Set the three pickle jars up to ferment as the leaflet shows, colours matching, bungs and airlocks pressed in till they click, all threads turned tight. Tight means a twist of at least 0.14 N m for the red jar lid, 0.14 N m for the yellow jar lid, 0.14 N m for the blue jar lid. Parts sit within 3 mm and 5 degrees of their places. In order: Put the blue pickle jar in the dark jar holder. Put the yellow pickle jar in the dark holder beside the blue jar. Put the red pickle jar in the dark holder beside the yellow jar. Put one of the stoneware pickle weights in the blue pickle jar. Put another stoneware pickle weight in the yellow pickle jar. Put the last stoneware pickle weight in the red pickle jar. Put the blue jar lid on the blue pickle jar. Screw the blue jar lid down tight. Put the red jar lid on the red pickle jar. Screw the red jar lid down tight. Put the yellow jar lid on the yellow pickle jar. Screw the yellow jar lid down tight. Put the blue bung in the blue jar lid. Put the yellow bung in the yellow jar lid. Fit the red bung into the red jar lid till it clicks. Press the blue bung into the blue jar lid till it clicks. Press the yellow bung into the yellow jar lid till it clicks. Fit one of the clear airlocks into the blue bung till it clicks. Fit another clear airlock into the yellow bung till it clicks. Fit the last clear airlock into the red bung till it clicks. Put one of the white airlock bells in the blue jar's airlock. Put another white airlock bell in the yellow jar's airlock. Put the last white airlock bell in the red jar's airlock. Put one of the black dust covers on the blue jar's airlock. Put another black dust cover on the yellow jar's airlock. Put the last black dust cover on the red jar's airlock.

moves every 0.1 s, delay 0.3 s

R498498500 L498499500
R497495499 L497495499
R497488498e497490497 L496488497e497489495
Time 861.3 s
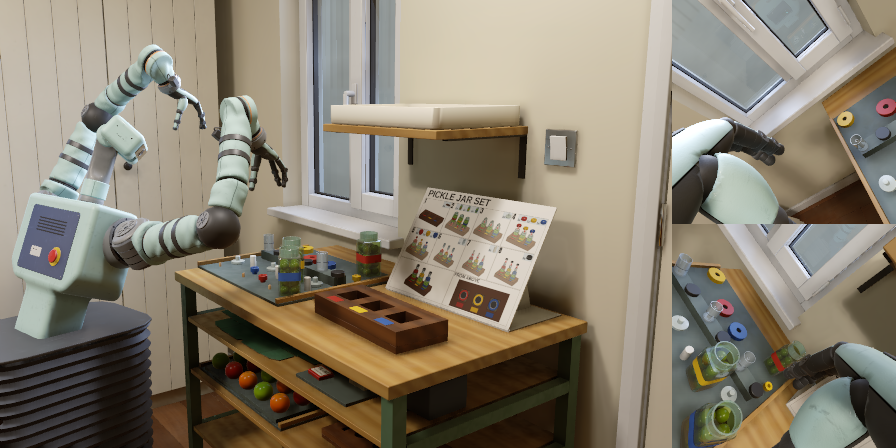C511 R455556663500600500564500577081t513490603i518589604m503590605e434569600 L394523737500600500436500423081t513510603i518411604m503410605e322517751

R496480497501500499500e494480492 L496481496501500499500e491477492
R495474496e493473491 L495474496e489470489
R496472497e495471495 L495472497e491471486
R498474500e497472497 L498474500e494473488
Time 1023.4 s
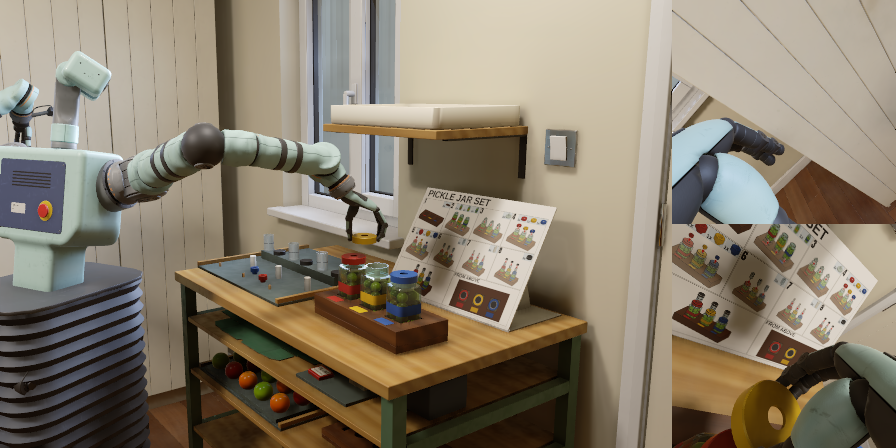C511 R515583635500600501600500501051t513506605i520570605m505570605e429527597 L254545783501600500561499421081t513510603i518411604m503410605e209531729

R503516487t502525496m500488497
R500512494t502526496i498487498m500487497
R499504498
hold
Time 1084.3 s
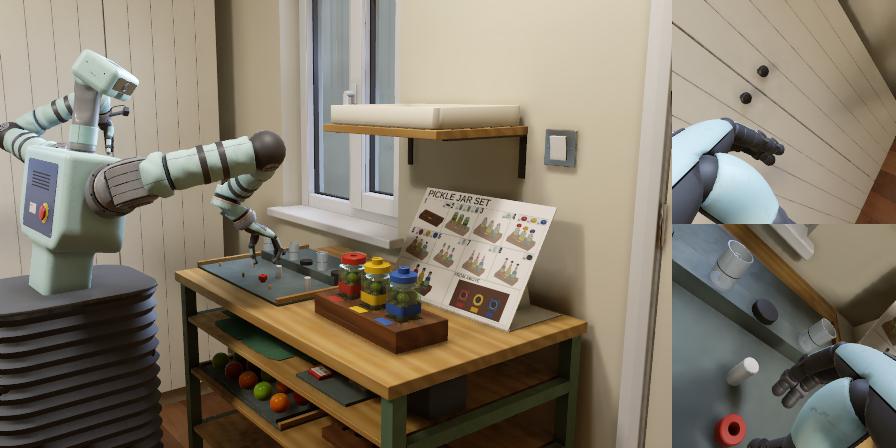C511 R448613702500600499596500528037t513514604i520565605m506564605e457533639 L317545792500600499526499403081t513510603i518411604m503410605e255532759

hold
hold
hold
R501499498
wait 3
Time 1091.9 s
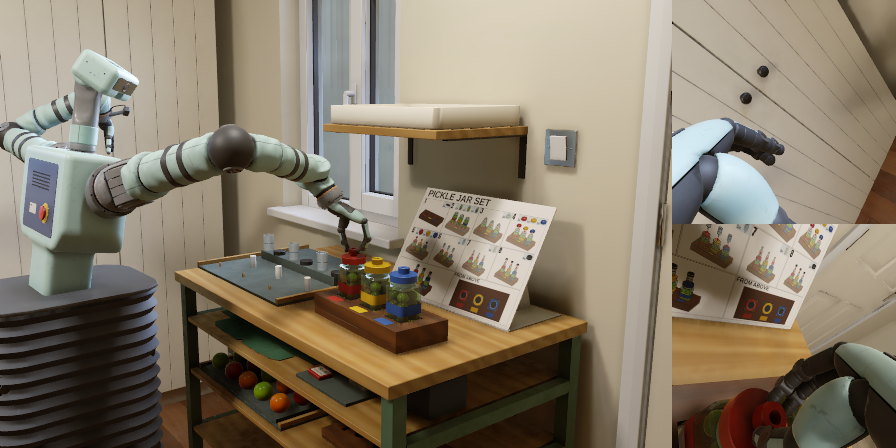C511 R508589636500600500595500467018t514524604i520554605m505554605e446527582 L317545792500600500526499403081t513510603i518411604m503410605e255532759

R499496500500483500500t501524491i498490497m499488495
R499496499500480500500i499489497m499487495
R499498499500480500500t502524491
R500501499500484500500t502527489i498488496m500485494
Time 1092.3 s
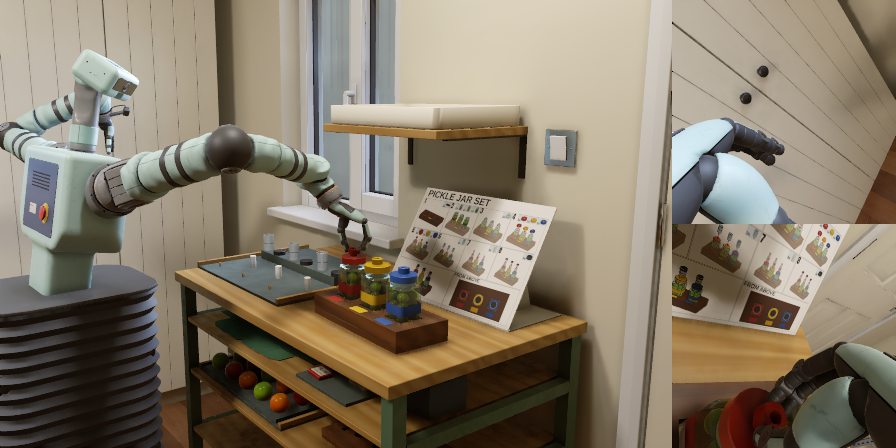C511 R508589636500600500597500477016t513525604i519554605m506554605e445527581 L317545792500600499526499403081t513510603i518411604m503410605e255532759

R500502499500489500500t502524490i498490496m500487494
R499503499501498500500i498489496m499486494
R499504499501504500500t502526489
R500505499500497500500
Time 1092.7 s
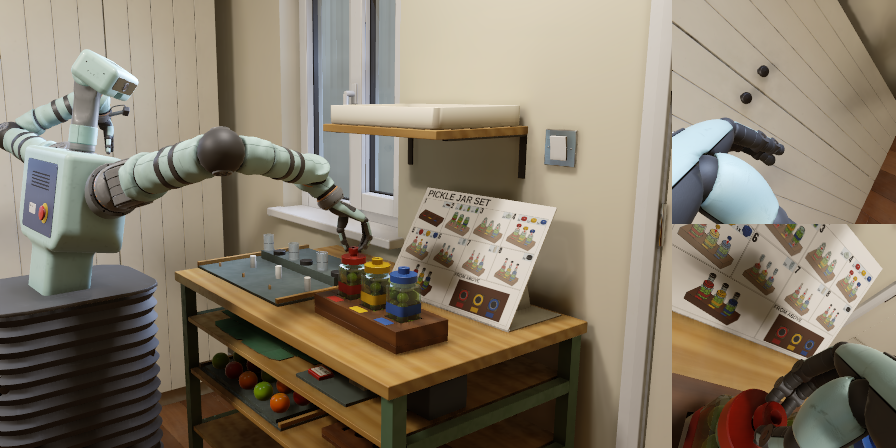C511 R508589636500600499600500503016t513525604i520553605m506554605e442527576 L317545792501600500526499403081t513510603i518411604m503410605e255532759

R500505499500489500500
R500505498500495501500
R500506498500504501500
R500506499500505500500
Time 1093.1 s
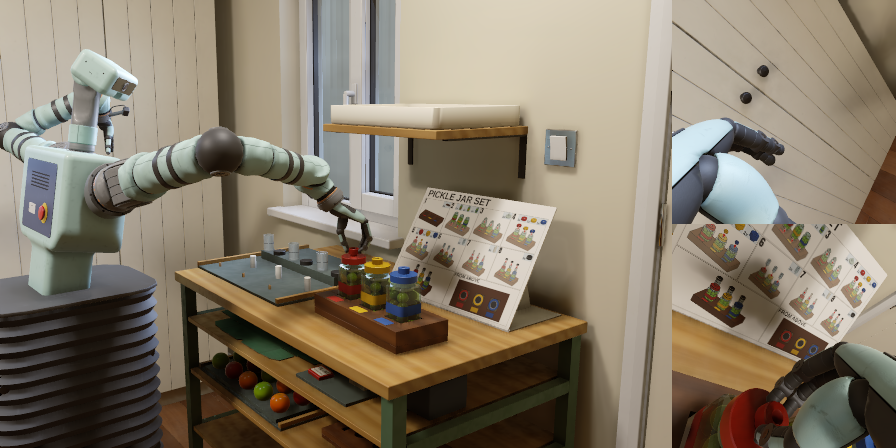C511 R508590636501600500600499508015t513525604i520553605m504554605e442528575 L317545792501600499526499403081t513510603i518411604m503410605e255531759

Rt502524490
hold
hold
R500505498500510501500
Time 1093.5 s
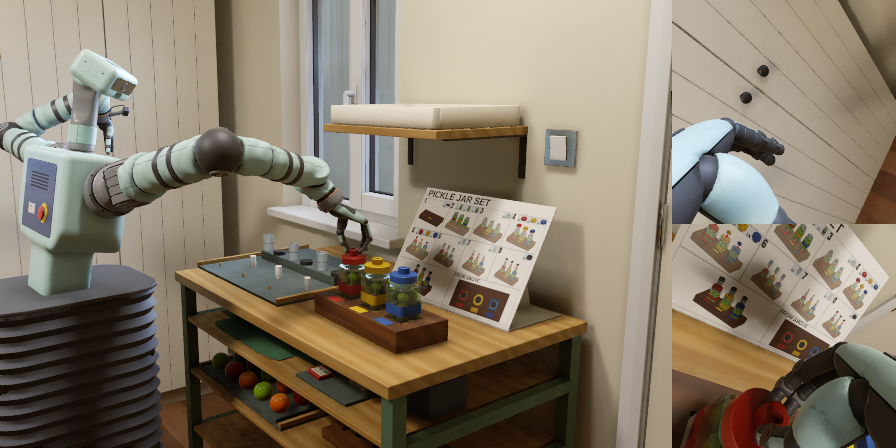C511 R508590636501600500600499507015t513526604i520553605m504554605e442528575 L317545792501600499526499403081t513510603i518411604m503410605e255531759

R500506498500516501500
R500507498500497501500
R499508498500479501500
R499508497500495501500
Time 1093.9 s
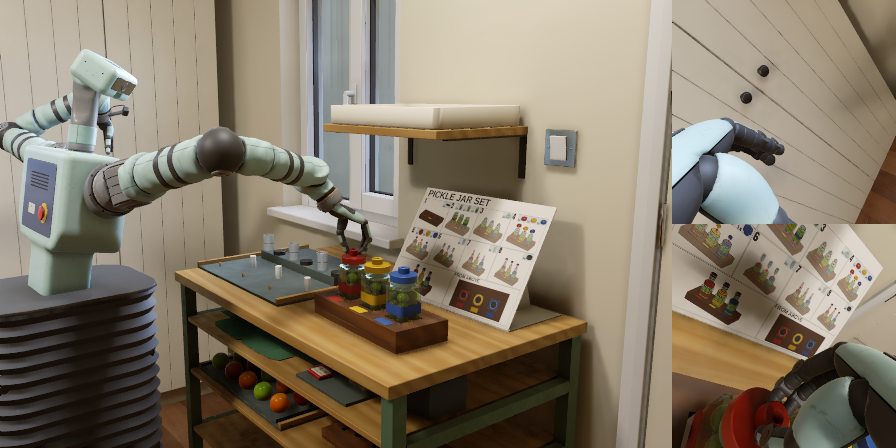C511 R508590636501600500600499498015t513525604i520553605m504554605e442528576 L317545792501600500526499403081t513510603i518411604m503410605e255531759

R500508497500517501500t501525490m501486494e507497511
R500508499500510500500
R499505499500494500500
R499503497500492501500
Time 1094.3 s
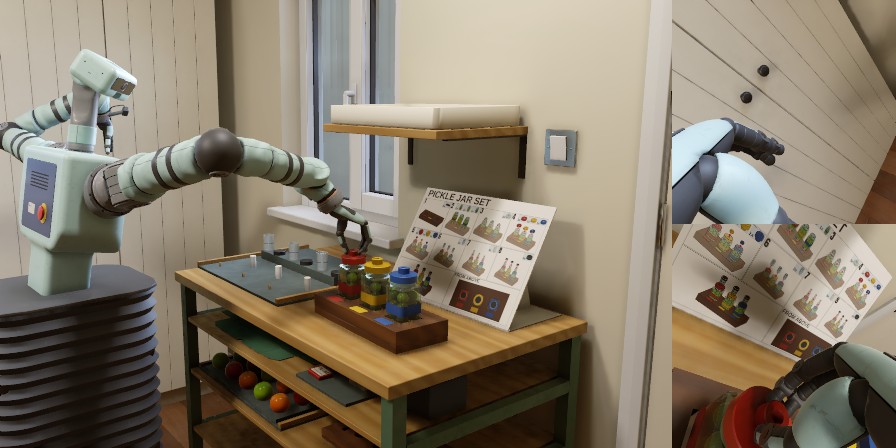C511 R507591636500600500600500504015t514525604i520553605m504553605e442528575 L316545792501600500526499403081t513510603i518411604m503410605e255531759

R500500497
R499497498
R499495499
R499495499t499522492i498490497m498488495
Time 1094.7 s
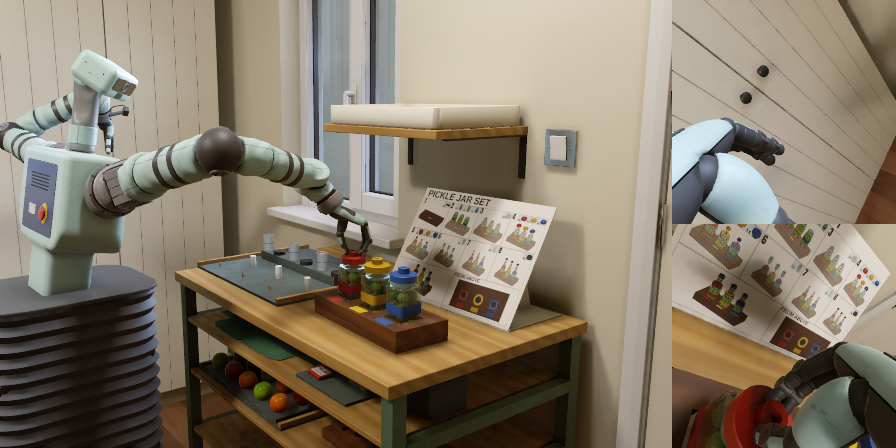C511 R508591636501600500600499507016t514525604i520553605m506554605e442528576 L317545792501600500526499403081t513510603i518411604m503410605e255532759

Rt499518494i499492498m499489496
Rt500521492i499491497m499488495
Rt501523491i499490496m499487494
Rm499487494
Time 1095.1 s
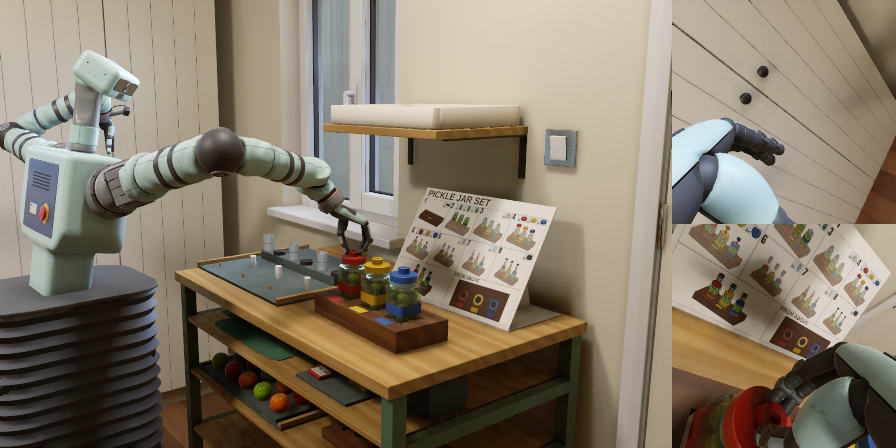C511 R508591636500600500600500506016t513525604i520553605m505554605e441528575 L317545792500600500526499403081t513510603i518411604m503410605e255532759

Rt501522492i498491497
R499498500t501523491i498490497
R499500500
R499501500
R499502499t501518494i499492498m499490496
R499501499t500506498i500497499m500497499
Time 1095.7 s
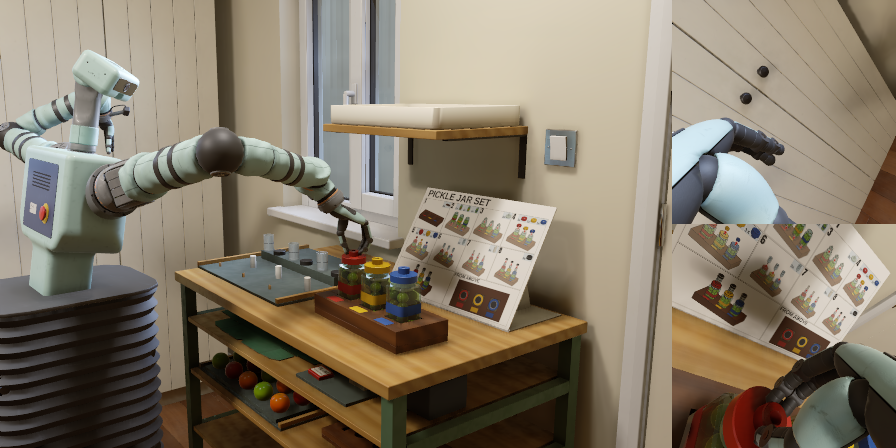C511 R508591636500600500600500506016t513525604i520553605m505554605e441528575 L317544792500600500526500403081t513510603i518411604m503410605e255532759

Rt500499500i500501500m500501500
Rt500499500i500501500m500501500
Rt500499500i500502500m500502500
Rt500498500i500503500m500503500
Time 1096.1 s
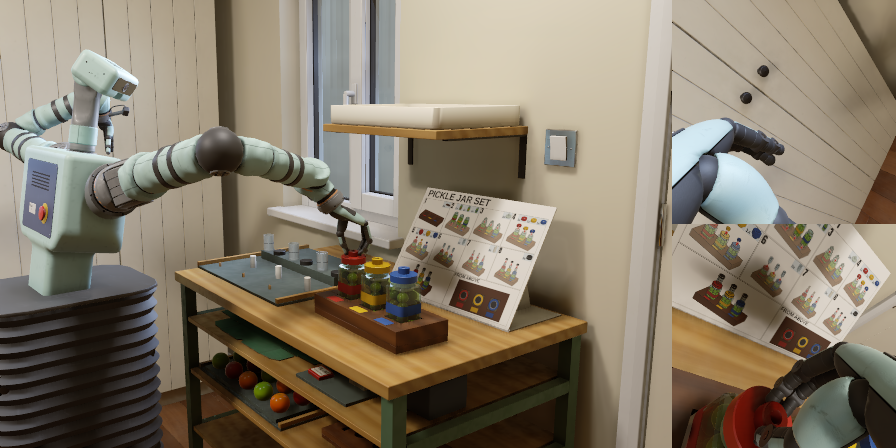C511 R508591636500600500600500506017t513524604i520553605m505554605e441528575 L317545792501600500526499403081t513510603i518411604m503410605e255532759

Rt499495500i500506500m500507500
Rt499493500i500506500m500508500
Rt499493500m500507500
hold
R499499499t500496500
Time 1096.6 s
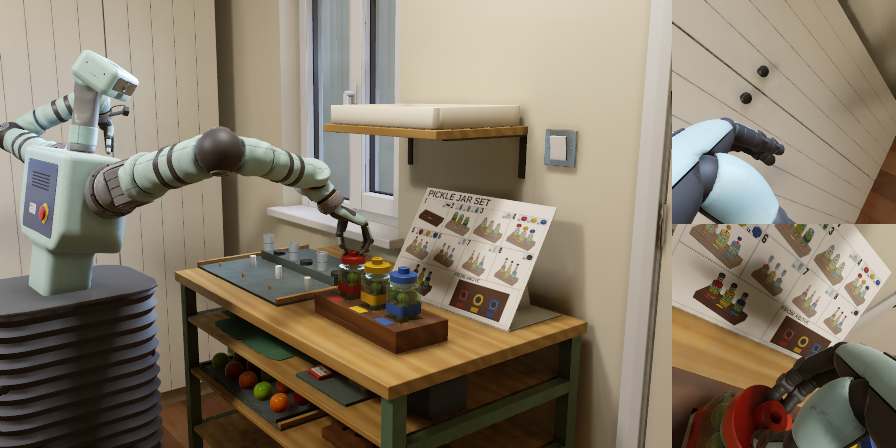C511 R508591636500600500600500506026t513520604i520558605m505559605e441528575 L317545792500600500526499403081t513510603i518411604m503410605e255532759

R499493499i500502501
R500485500t500500501i499501500m500502500
R499482500t501509499i499496499m500497499
R499483499t500503500i500499500m500498500
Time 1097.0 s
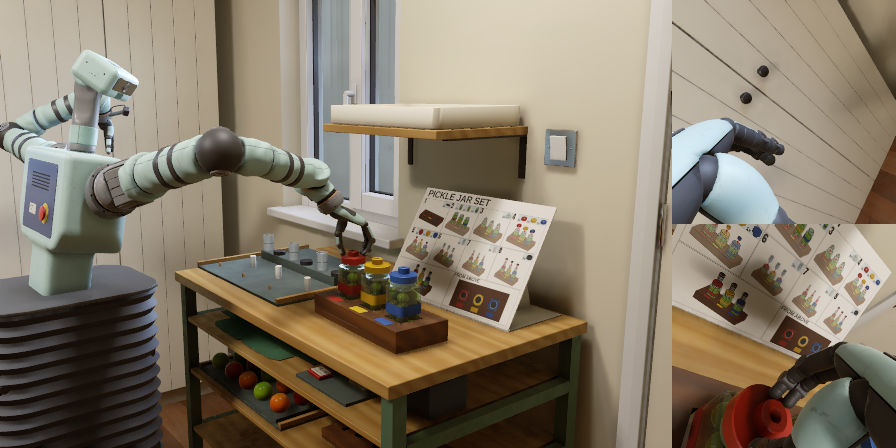C511 R507591636500600500600500506035t512515604i520561605m505564605e441528575 L317545792500600500526499403081t513510603i518411604m503410605e255532759

R499489499t500505499i500498500m500498500
Rt500498501i500502501m500499501
Ri500501500
hold
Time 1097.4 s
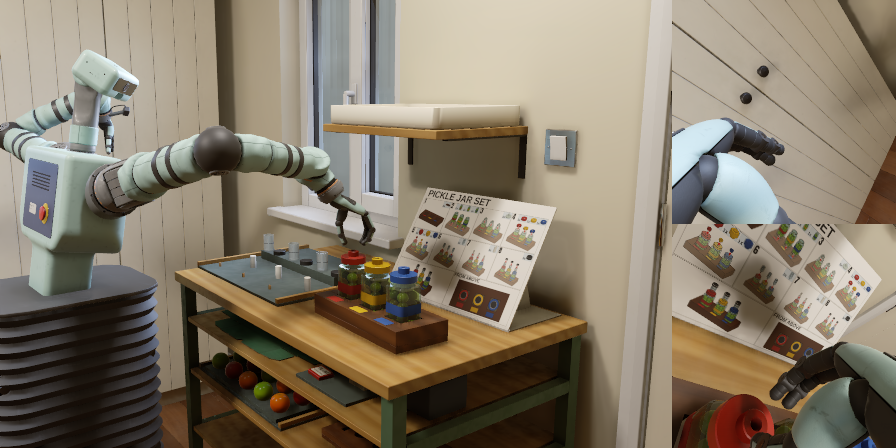C511 R508584636500600500600500506030t513519604i520560605m505563605e440527574 L317545792500600500526499403081t513510603i518411604m503410605e255532759

Rt500499500i500501500
Rt513506500i501509501m500504501
Rt534522493i502527497m500515502
Rt543539480i502543488m500544497
Rt530551467i502546478m499557483
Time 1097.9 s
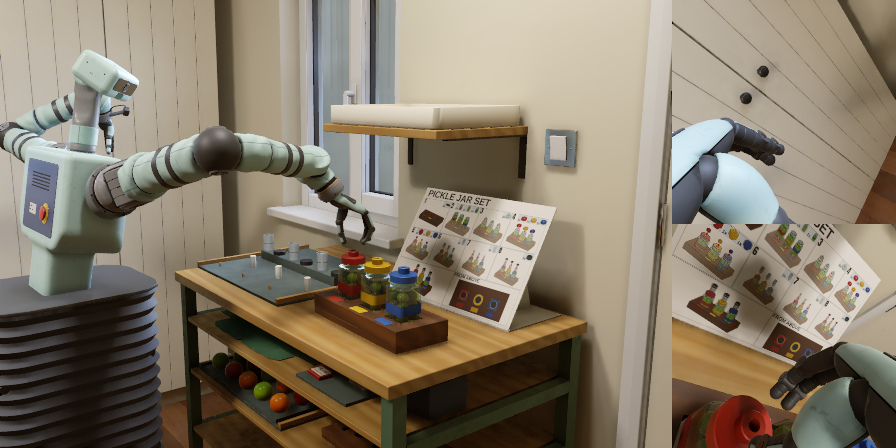C511 R508584636500600500600500506032t513517605i520562605m505562605e440527574 L317545792500600500526499403081t513510603i518411604m503410605e255532759

Rt502553461i500529483m498543483
Rt490535473i500513490
Rt487518488i500505495m499508493
Rt494502500i497494506m500499501
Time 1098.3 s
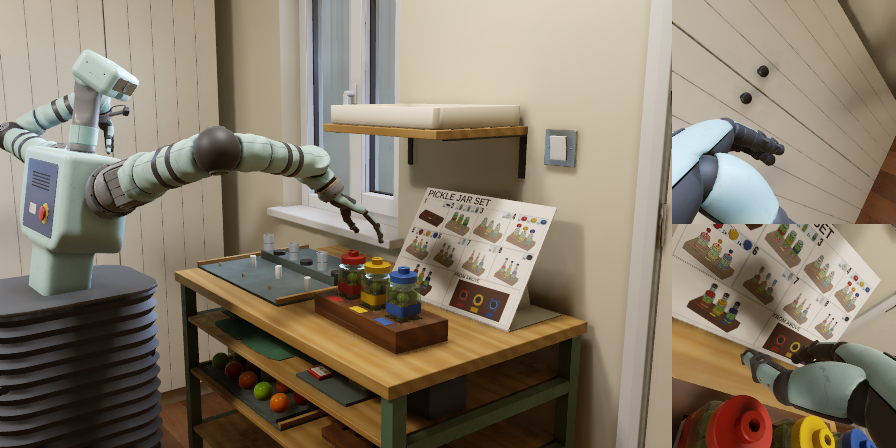C511 R508584636500600500600500506038t560561582i522610592m505612599e440527574 L317545792500600500526499403081t513510603i518411604m503410605e255532759

Rt497488508i492469519m499464515
Rt492475512i493441522m500425502
Rt482465508i496433511m501421471
Rt475463498i499456502m502451461
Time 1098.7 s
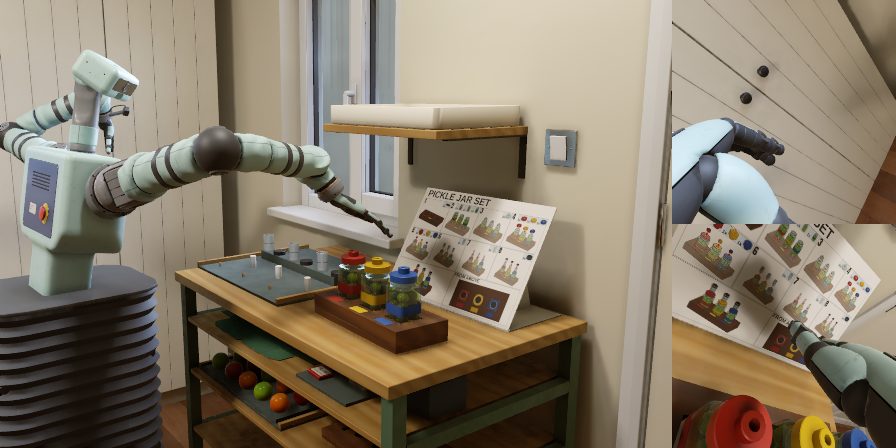C511 R508584636500600500600500506020t548586564i520613589m504622592e440527574 L317545792500600500526499403081t513510603i518411604m503410605e255532759

Rt479475496
Rt488485496
Rt495495498i500497499m500499495
R500498498500500499500t497498498m500500495
